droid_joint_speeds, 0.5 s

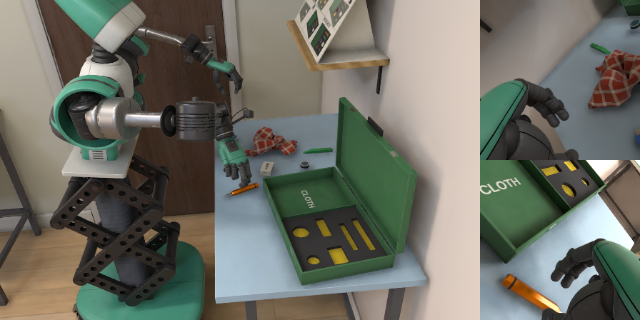R joints 105 26 -116 115 71 -101 155, 416 -115 54, -2 0 -100, 42 -91 -1, 33, tips 15 23 124, 24 71 125, 6 71 125, -10 40 66, -21 39 60. L joints 80 110 -77 143 -112 39 -149, 404 301 173, 17 -5 -98, -95 25 -18, 36, tips 15 -22 124, 24 -73 125, 6 -72 125, -10 -40 66, -21 -39 60. Torso joints 225. Base. Camera 421 -1241 855, 0 84 -54, 100 -4 -7

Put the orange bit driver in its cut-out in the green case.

[-0.06, -0.06, -0.03, -0.08, -0.01, 0.02, 0.06, 0.65, 0.000, 0.000, 0.000, 0.000, 0.000, 0.000, 0.000, 0.000, 0.000, 0.000, 0.000, 0.000, 0.000, 0.000, 0.000, 0.00, 0.03, 0.00, 0.00, 0.03, -0.03, -0.05, 0.63, 0.000, 0.000, 0.000, 0.000, 0.000, 0.000, 0.000, 0.000, 0.000, 0.000, 0.000, 0.000, 0.000, 0.000, 0.000, -0.003, 0.000, 0.000, 0.000]
